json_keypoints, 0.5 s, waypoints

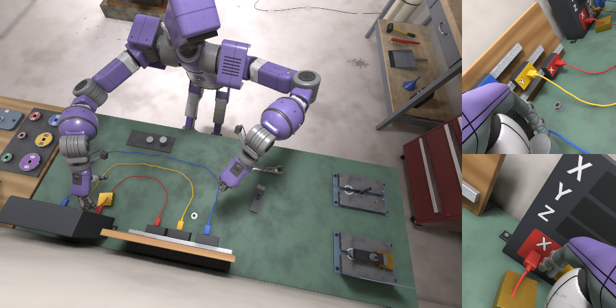R 700 -209 56, 0 1 -100, 100 5 0, 96, tips 15 -12 123, 23 106 124, 6 106 125, -10 40 66. L 560 281 152, 0 0 -100, -87 49 0, 23, tips 15 -28 124, 25 -66 125, 6 -66 125, -10 -43 56. Base. Camera 775 308 878, -40 -6 -91, -23 97 4
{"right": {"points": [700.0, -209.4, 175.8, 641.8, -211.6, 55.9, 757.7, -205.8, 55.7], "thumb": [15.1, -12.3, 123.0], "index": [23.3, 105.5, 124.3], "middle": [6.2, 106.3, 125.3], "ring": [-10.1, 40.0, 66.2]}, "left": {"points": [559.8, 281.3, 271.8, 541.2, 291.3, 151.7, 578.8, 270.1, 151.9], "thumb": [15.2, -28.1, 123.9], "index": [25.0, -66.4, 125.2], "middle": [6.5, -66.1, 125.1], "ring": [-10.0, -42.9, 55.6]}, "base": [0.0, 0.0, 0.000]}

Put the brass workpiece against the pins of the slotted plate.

{"right": {"points": [700.9, -209.1, 144.5, 643.1, -211.4, 24.5, 758.9, -205.5, 24.6], "thumb": [14.9, -12.0, 123.1], "index": [24.1, 105.6, 124.3], "middle": [5.4, 106.3, 125.3], "ring": [-10.1, 39.5, 66.8]}, "left": {"points": [559.6, 281.3, 272.5, 547.6, 287.7, 152.4, 572.3, 273.7, 152.5], "thumb": [18.2, -58.1, 112.0], "index": [21.8, -49.9, 119.4], "middle": [5.9, -51.2, 119.1], "ring": [-10.0, -42.2, 56.1]}, "base": [0.1, 0.2, 0.000]}
